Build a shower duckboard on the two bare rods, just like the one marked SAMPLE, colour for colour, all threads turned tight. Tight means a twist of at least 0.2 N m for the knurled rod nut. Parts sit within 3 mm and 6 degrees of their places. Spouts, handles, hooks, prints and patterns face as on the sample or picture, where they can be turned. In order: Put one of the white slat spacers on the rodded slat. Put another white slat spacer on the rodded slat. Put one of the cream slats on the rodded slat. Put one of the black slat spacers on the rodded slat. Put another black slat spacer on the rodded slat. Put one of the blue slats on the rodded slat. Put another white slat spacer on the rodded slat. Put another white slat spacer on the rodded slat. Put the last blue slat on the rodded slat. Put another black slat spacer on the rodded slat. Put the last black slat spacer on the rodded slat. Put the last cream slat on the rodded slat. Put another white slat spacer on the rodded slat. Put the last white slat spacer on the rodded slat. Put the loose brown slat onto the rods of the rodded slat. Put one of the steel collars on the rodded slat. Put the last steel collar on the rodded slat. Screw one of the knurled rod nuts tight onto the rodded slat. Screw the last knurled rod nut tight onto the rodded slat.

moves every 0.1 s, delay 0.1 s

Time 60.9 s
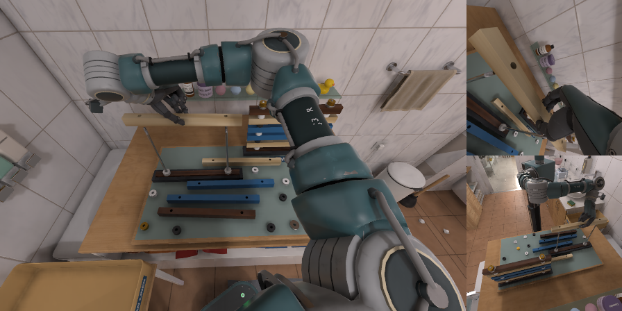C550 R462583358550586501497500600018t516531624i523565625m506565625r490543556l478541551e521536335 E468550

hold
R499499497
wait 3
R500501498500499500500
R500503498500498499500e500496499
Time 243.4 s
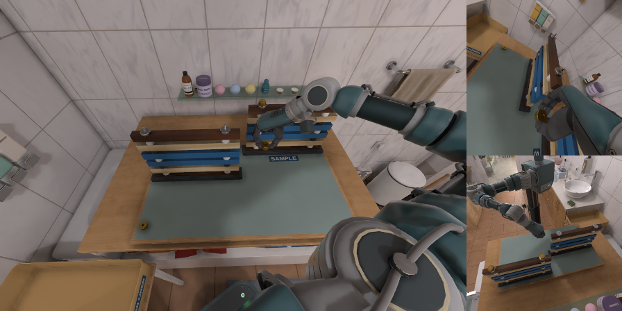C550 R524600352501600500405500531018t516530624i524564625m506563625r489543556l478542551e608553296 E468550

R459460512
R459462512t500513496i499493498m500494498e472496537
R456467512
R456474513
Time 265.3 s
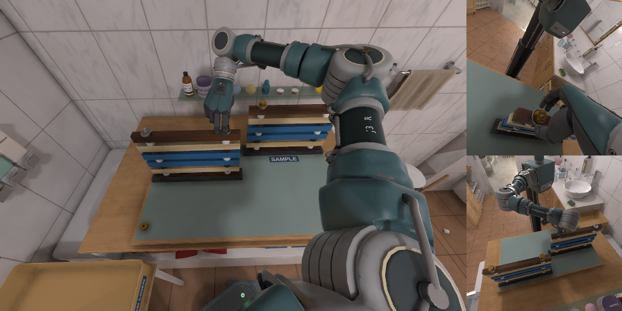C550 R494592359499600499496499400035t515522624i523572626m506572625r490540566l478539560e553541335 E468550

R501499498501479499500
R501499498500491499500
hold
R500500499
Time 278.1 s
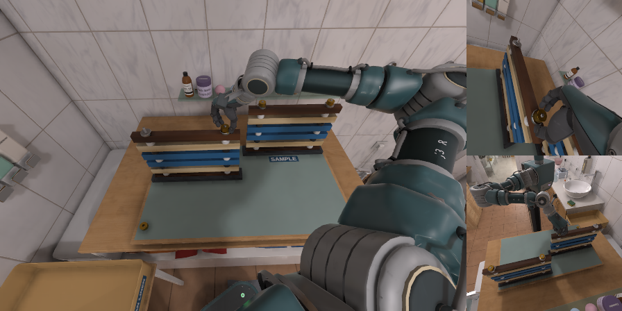C550 R495592359500600500417500556034t515522625i524571625m507571625r491540564l479539559e591543316 E468550

R499499499500456500500r500500502
R499500499500454500500
R499500499500450500500
R499500498500447500500
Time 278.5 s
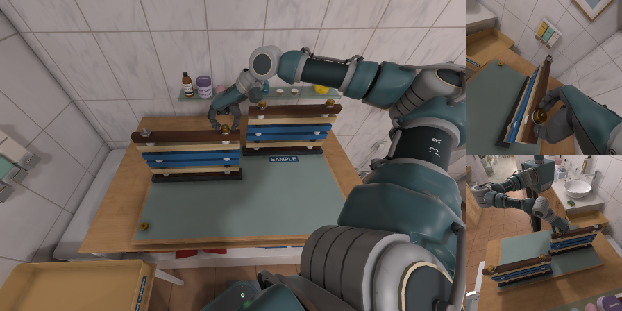C550 R495592359500600500400500496034t515522625i524571625m507571625r491540566l479539559e585543321 E468550

R498500498500444500500
R498499498500443499500e454495526
R498499498500442499500
R499499498500442499500
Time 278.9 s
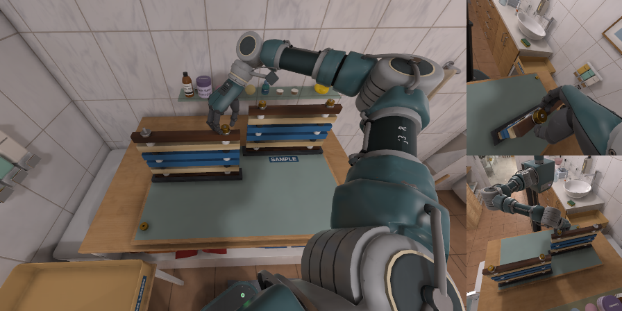C550 R494592359500600500432500427034t515522625i524571625m507571625r491540566l479539559e568541330 E468550

R500500497500441499500e451497517
R500500498501446499500
R500499498501457499500
R500500498500471499500
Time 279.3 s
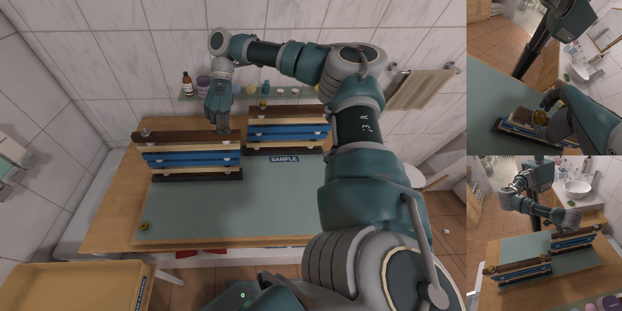C550 R495592359499600500503500400034t515522625i524571625m507571625r491540566l479539559e552541335 E468550

R501499499500485499500
hold
hold
hold
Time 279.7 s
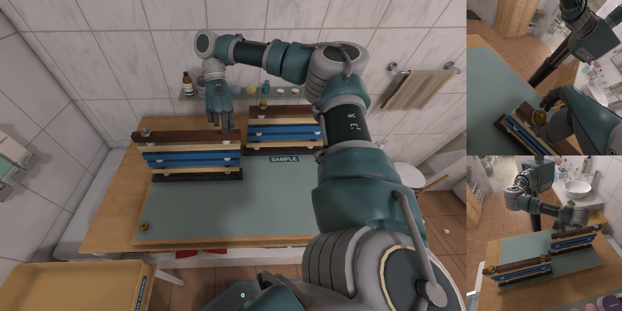C550 R495592359500600499522499402034t515522625i524571625m507571625r491540566l479539559e550541336 E468550

hold
hold
R499501498
Re498498500
hold
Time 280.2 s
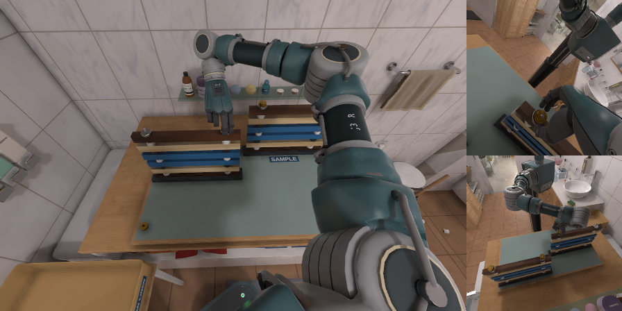C550 R495592359500600499522499402034t515522625i524571625m507571625r491540566l479539559e549540336 E468550

hold
hold
Rt500505500i500496500m500496500
Rt500506500i500495500m500495500
R499500498501501500500i500495500m500495500
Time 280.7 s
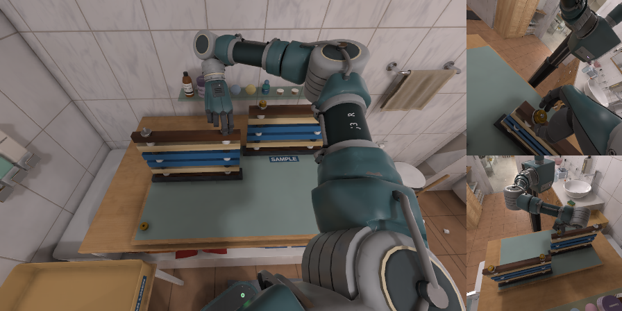C550 R495592359500600499522499402027t515525625i524568625m507568625r491540566l479539559e549540336 E468550

R499500498501503500500t500505500i500495500m500495500
R500499498500510500500t500505500i500495500m500495500
R500499498500518500500t500507498i499497499m499497499r499501499
R501500498500529501500t502521493i498491497m499492496r500500498l500500498
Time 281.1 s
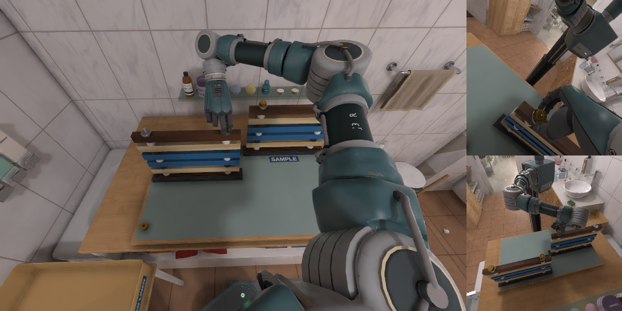C550 R495592359500600500508500400020t514529625i524564626m506563625r490540566l479539559e552540335 E468550

R501500498500537501500t505531487i498486495m499487494r500500497e526502494
R501499498500546501500t504527489i498487495m500489495r500500497l501500497
R500498498500551500500i498485495m500487495r500500497
R501498498500553501500t505525490m500488495r500500497l501501498e544502482
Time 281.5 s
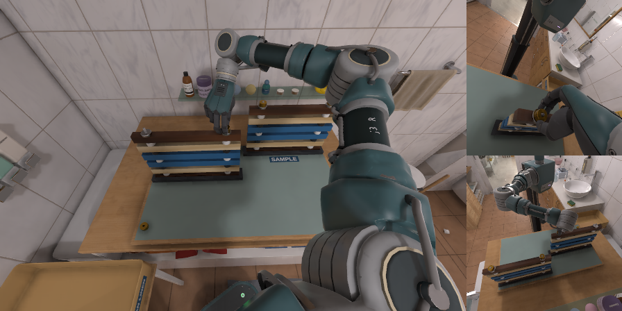C550 R495593359500600500450500413017t514532624i524564625m506563625r490540562l479539556e566542331 E468550

R501498498501553501500t505524491m499488495r500500497l500500498
R501498498501553501500t504522492i497487496m499489495r500500497l500500498
R500498498501553501500t504520493i497488496m499490496r500500497l500500498
R500498498500552501500t504518495i498489497m500491497l500501498e533503477
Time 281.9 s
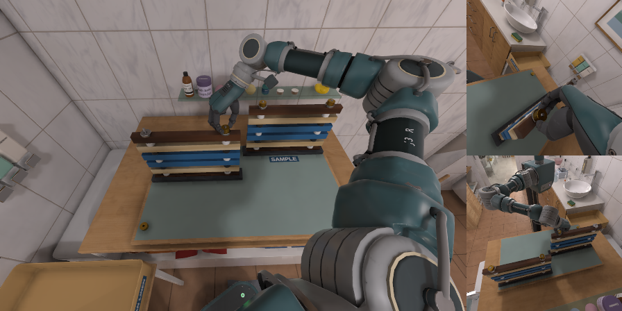C550 R495593359500600500405500470017t514531624i523564625m506563625r491540559l479540554e582543323 E468550

R500498498500550501500t504516495m500492497r500501498l500501498
R500498498501547501500t503516495i499489497m500493497
R499498498501545500500t502514495i498490497r499501499l500501499
R499498498501544500500t502513496i498491497m500494497r499501499l500501499
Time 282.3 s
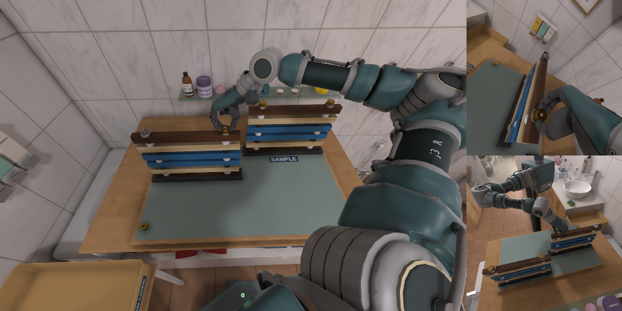C550 R495593359500600500407501536017t515531624i524564625m506563625r490541557l478541552e591544316 E468550

R499498498501544501500r499502499
R499498497500545501500t503517495i499490497m500493497
R498498497500548500500t503519494i499489497
R498498498500551500500m499492497r500501500
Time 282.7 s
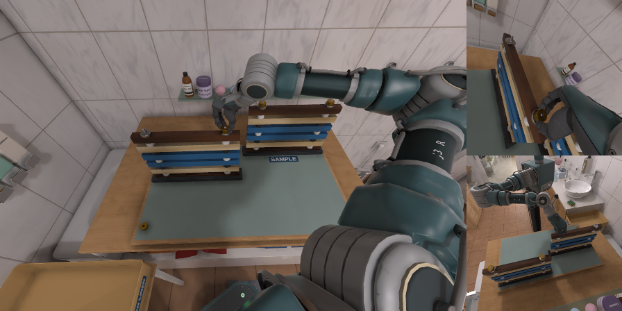C550 R495593359500600499446501584017t515530624i524564625m507562625r490542556l478542551e588542318 E468550

R497498499500553500500
R497498499500554500500t504518494e457479524
R498498498500554500500
R498498498500554500500t505517495i498491497m500493497e450478519
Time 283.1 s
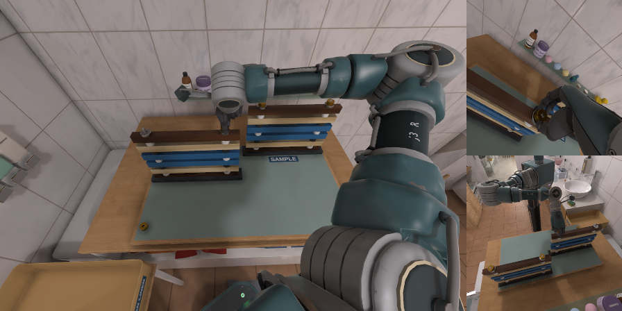C550 R495593359499600500518500598017t514531624i524564625m506562625r490543556l478542551e572535327 E468550

R498498498500554499500t505516495
R498498498500552499500e454487513
R498498497499544499500e463488508
R499498498499533500500i498490497e473484502
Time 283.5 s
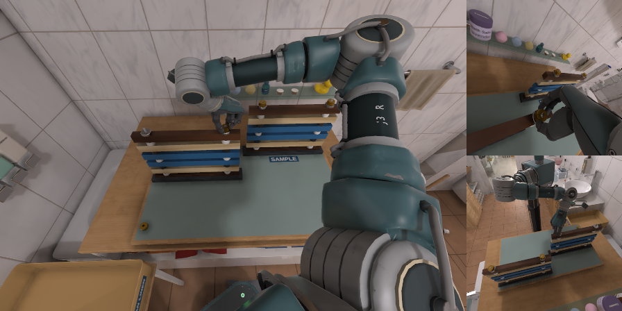C550 R495593359500600500577500564018t515531624i524564625m506563625r490543556l478542551e555529332 E468550

R499498498500519500500
Rt504517494i498489496
hold
Rt503518494
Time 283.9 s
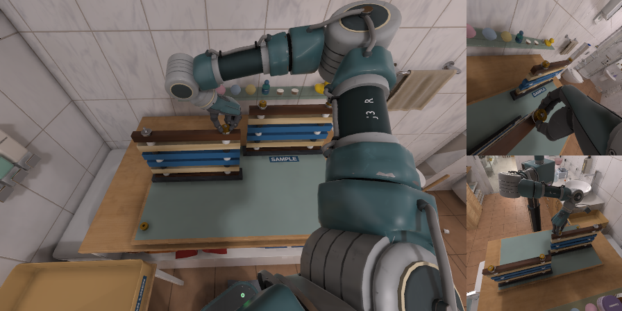C550 R495593359500600501587500550017t515531624i523565625m506562625r490543556l478542551e551526332 E468550

Rt503519494i498487496m500492497
Rt503521493m500491496
Rt502511497i499493498m500495498
Rt500499500i500500499m499500500
R499498498500496500500t500499500i500501500m500501500
R499498498500491500500t500499500i500501500m500502500
R500499498500481500500t500498500i500502500m500502500
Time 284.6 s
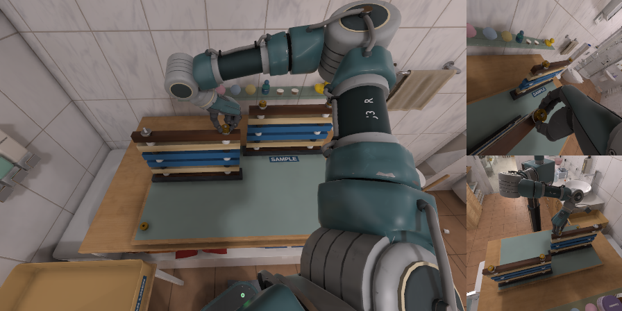C550 R495593359500600500585500553021t515529624i524567625m506564625r490543556l478542551e552526332 E468550

R500499498500469500500t500497500i500502500m500502500e522501494
R501499498500459499500t500494500i500506500m500507500r500499502l501498502
R500499498500452499500t500494500i500504500m501508500r500498506l501497503e542508488
R500500498500448500500i500502500m501505500r500500505l500498505
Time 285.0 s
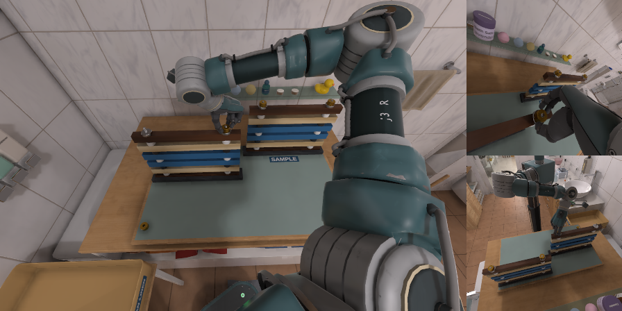C550 R495593359501600500552500585030t515525624i524571625m506570625r490542557l479540552e564528329 E468550

R500500498500446500500m500501500r500499503e552518480
R501500499500446500500m500499500r500500502l500500502
R500500498500446500500r500500502l501500502
R500500499501448500500r500500502
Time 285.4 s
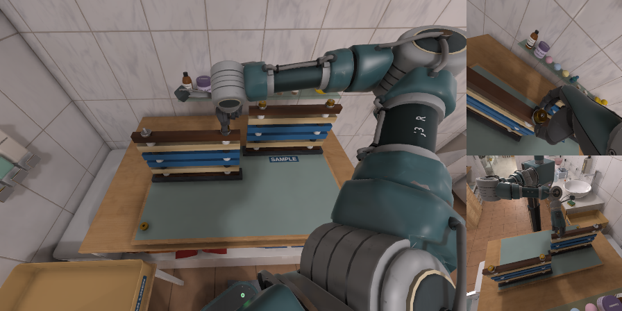C550 R495593359501600499479501598035t515522624i524572625m506572625r490541562l478539556e583536321 E468550

R500500499501452500500r500500502l501500502
R500500499500455500500r500500502l500500502
R500499499500456500500e512507491
R500499500500457501500r500499501
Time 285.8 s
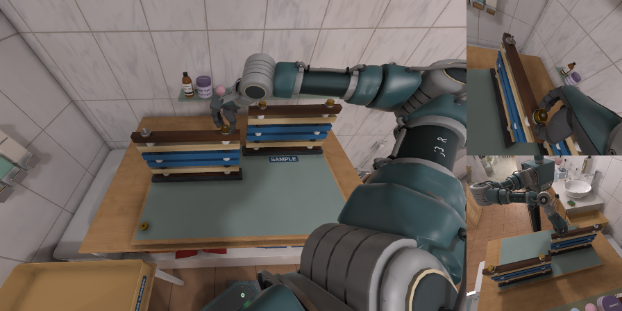C550 R494593359501600500423501563035t515522624i524572625m506572625r490541565l479539559e591542316 E468550

R500499500500457500500
R500500499500456499500
R499500498500454500500
R499500498500450500500
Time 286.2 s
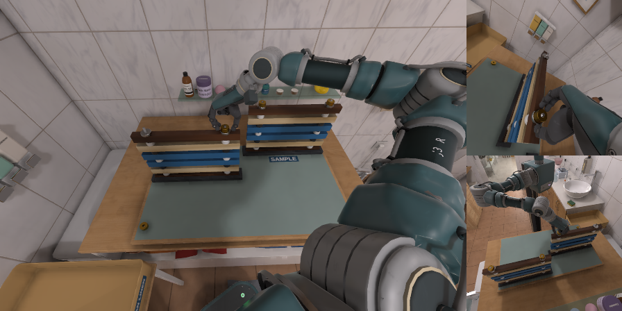C550 R495593359501600500400501507035t515522624i524572625m506572625r490540566l478539559e587542319 E468550

R499500498500447500500
R498499498500446500500e460495525
R498499498500446500500
R498499498500445499500
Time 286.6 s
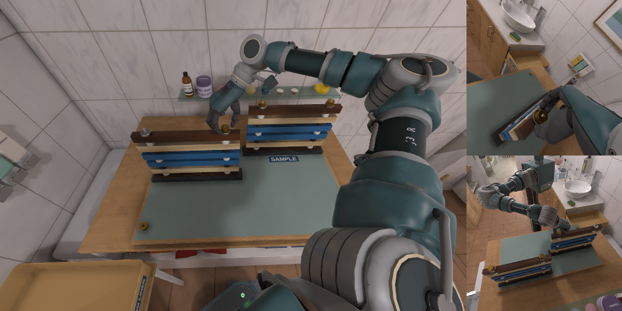C550 R494593359499600500421500438035t515522624i524572625m506572625r490540566l478539559e572540328 E468550

R499500498500445499500e451496520
R499500498500446499500
R500499498501449499500
R500500498501458499500e468498508
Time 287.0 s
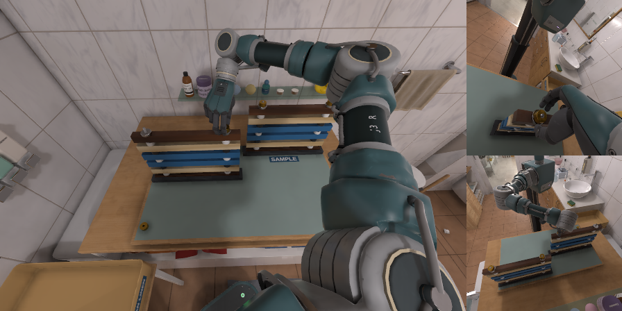C550 R494593359499600499485499401035t515522624i524572625m506572625r490540566l478539559e555540335 E468550

R501500498501470499500
R501500498500484499500
hold
hold
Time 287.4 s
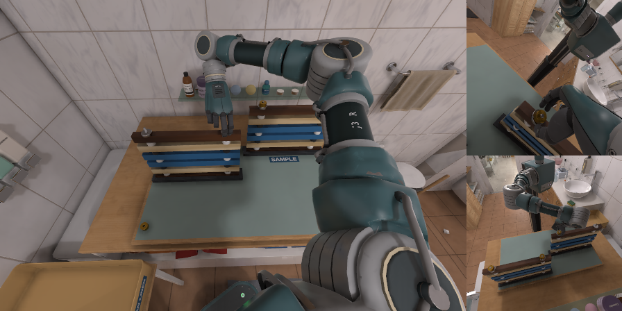C550 R495593359499600499522499402035t515522624i524572625m506572625r490540566l478539559e550539336 E468550

hold
Rt500503500i500496500m500496500
Rt500509500i500491500m500491500
R500499498501501500500t500503500i500498500m500499500
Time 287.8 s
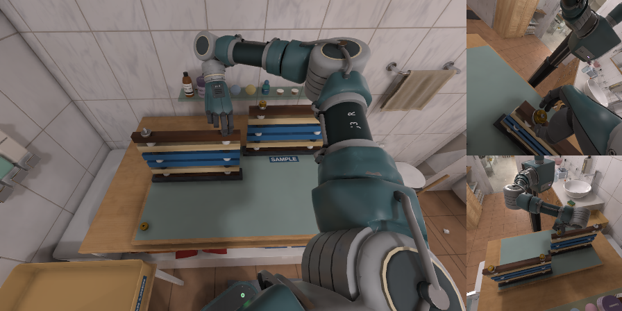C550 R495593359500600499521499402027t515525624i524568625m506568625r490540566l478539559e549539336 E468550

R500499499501503500500t501515496i499493498m500493497r500500498l501500499
R500499499500510500500t503528490i498487496m499488495r500500497l501500497
R500499498500518500500t505536483i498482493m499482492r500500497
R500499498500529500500t505533485r500500497l501500497e518501496
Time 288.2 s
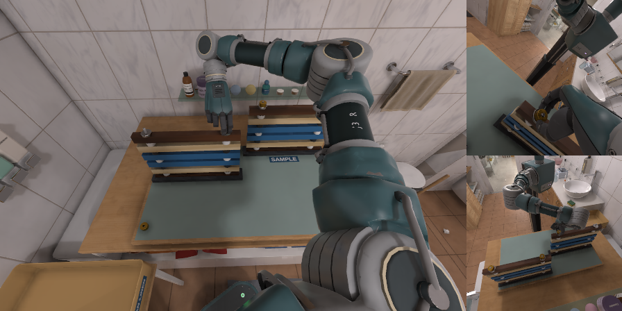C550 R495593359500600500508500400017t515532623i524565625m506564624r490540563l479539557e552540335 E468550

R500499498501538500500t505534485i497481493m500483493r500500497
R500499498501547501500t505533484r500500497l500500498
R500499498501552501500t505534484r500500497l500500498e543503485
R500499498500556501500l500501498
